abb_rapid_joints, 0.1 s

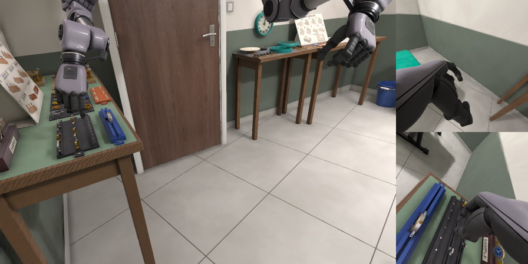R joints -30 47 109 19 -52 23, 322 -511 941, -19 -21 -96, 98 -6 -18, 4, tips 15 32 124, 22 60 126, 5 44 74, -11 40 66, -27 38 59. L joints 33 0 75 42 -83 -2, 607 106 1056, -28 -57 -77, -93 35 7, 32, tips 15 -14 109, 24 -79 111, 5 -43 74, -11 -40 66, -27 -38 59. Torso joints 633. Base. Camera 1064 -370 1197, -85 26 -47, 32 94 -6
T_ROB_R: MoveAbsJ [-29.9,47.1,108.6,19.0,-52.2,22.8], vmax, fine, tool0;
T_ROB_R: g_MoveTo 4.2;
T_ROB_R: Set_thumb [15.1,32.5,124.4];
T_ROB_R: Set_index [21.6,60.0,125.8];
T_ROB_R: Set_middle [5.0,43.5,74.4];
T_ROB_R: Set_ring [-11.3,40.1,65.9];
T_ROB_R: Set_little [-27.0,37.5,59.5];
T_ROB_L: MoveAbsJ [32.7,-0.4,74.8,42.0,-82.7,-1.8], vmax, fine, tool0;
T_ROB_L: g_MoveTo 32.0;
T_ROB_L: Set_thumb [15.2,-13.9,109.4];
T_ROB_L: Set_index [23.8,-78.6,110.6];
T_ROB_L: Set_middle [5.0,-43.3,74.2];
T_ROB_L: Set_ring [-11.3,-39.8,65.9];
T_ROB_L: Set_little [-27.1,-38.0,59.2];
Set_torso [632.5];
Set_base [0.0,0.0,0.0];

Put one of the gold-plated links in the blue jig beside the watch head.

T_ROB_R: MoveAbsJ [-23.8,39.5,104.9,5.8,-64.2,44.0], vmax, fine, tool0;
T_ROB_R: g_MoveTo 4.1;
T_ROB_R: Set_thumb [14.9,33.1,124.0];
T_ROB_R: Set_index [21.4,60.0,125.3];
T_ROB_R: Set_middle [5.0,43.0,73.9];
T_ROB_R: Set_ring [-11.3,40.1,66.0];
T_ROB_R: Set_little [-27.0,37.5,58.9];
T_ROB_L: MoveAbsJ [32.7,-0.4,74.7,42.1,-82.8,-1.8], vmax, fine, tool0;
T_ROB_L: g_MoveTo 32.4;
T_ROB_L: Set_thumb [15.3,-13.8,109.4];
T_ROB_L: Set_index [23.4,-78.8,110.4];
T_ROB_L: Set_middle [5.0,-43.3,74.3];
T_ROB_L: Set_ring [-11.3,-39.8,66.0];
T_ROB_L: Set_little [-27.2,-37.9,59.3];
Set_base [0.1,-0.1,0.0];
